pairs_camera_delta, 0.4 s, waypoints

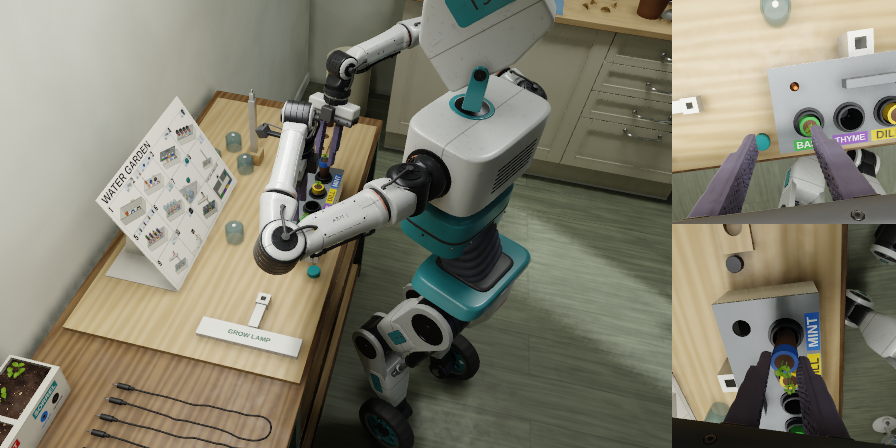R -31 -177 1562, -18 83 52, 88 37 -29, 29. L -92 -44 1381, -6 70 71, 21 -69 69, 60. Base. Camera 1148, 6 -70 -71

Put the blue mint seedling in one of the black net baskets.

R: position x=-3 y=+28 z=+29 rotation rx=+0.1 ry=+0.1 rz=+0.0 grip=-2 | L: position x=+0 y=+0 z=+0 | base forward=+0 left=+0 turn_left=+0.0
